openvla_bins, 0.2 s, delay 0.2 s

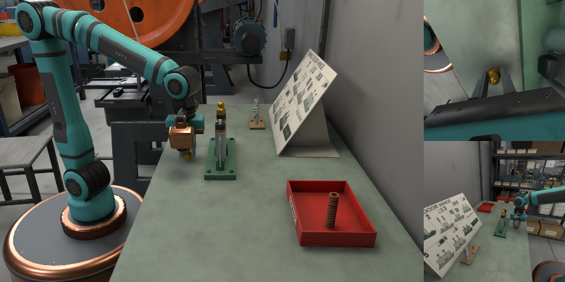R -77 37 1046, 3 91 42, 100 0 -6, 26. Camera 498, -2 -91 -42

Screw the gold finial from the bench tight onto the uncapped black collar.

128 128 128 128 128 128 39
